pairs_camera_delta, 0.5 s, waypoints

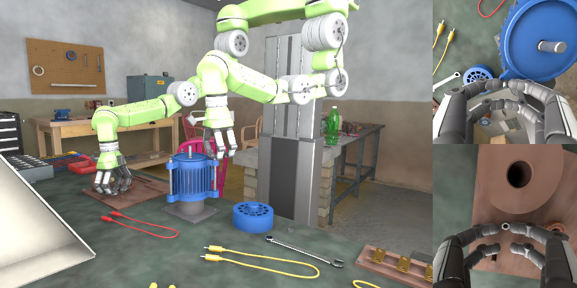R -344 170 954, 7 99 15, 41 -16 90, 15, tips 18 -15 130, 18 15 130, -18 15 130, -18 -15 130. L 11 43 801, 7 97 22, -41 -17 90, 8, tips 19 12 131, 18 -12 131, -18 -6 130, -18 6 130. Base. Camera 356, 1 -98 -18

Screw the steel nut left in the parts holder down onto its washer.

R: position x=+0 y=+0 z=+0 grip=-12 thumb thumb_x=+0 thumb_y=+5 thumb_z=+0 index index_x=+0 index_y=-6 index_z=+0 middle middle_x=+0 middle_y=-8 middle_z=+0 ring ring_x=+0 ring_y=+6 ring_z=+0 | L: position x=+0 y=+2 z=+1 rotation rx=+0.1 ry=+0.0 rz=-0.1 grip=+3 thumb thumb_x=+0 thumb_y=+3 thumb_z=+0 index index_x=+0 index_y=-2 index_z=+0 middle middle_x=+0 middle_y=-1 middle_z=+0 ring ring_x=+0 ring_y=+1 ring_z=+0 | base forward=+0 left=+0 turn_left=+0.0
